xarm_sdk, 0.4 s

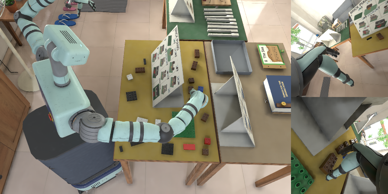R 679 -231 825, 19 -9 -98, 41 91 0, 75, tips 13 -5 105, 17 81 107, 3 84 105. L 351 438 1121, 0 0 -100, -100 0 0, 81, tips 13 10 103, 18 -89 104, 3 -90 105. Base. Camera 78 -683 2014, 26 44 -86, 86 -51 0
right.set_servo_cartesian([678.6, -230.5, 824.6, 180.0, 12.0, 155.6])
right.set_gripper_position(796)
right.move_thumb(13.1, -5.4, 104.8)
right.move_index(17.4, 80.8, 106.7)
right.move_middle(3.4, 84.5, 105.2)
left.set_servo_cartesian([350.5, 438.3, 1121.5, -179.8, -0.1, -90.1])
left.set_gripper_position(850)
left.move_thumb(12.7, 10.3, 103.3)
left.move_index(17.8, -89.0, 104.3)
left.move_middle(3.4, -89.5, 105.3)
base.move(0.0, 0.0, 0.0)

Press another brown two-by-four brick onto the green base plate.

right.set_servo_cartesian([676.9, -230.7, 802.5, 180.0, 12.0, 155.9])
right.set_gripper_position(720)
right.move_thumb(13.1, -1.4, 104.8)
right.move_index(17.4, 82.9, 105.7)
right.move_middle(3.4, 79.5, 105.2)
left.set_servo_cartesian([350.4, 437.8, 1121.8, -179.8, -0.1, -90.1])
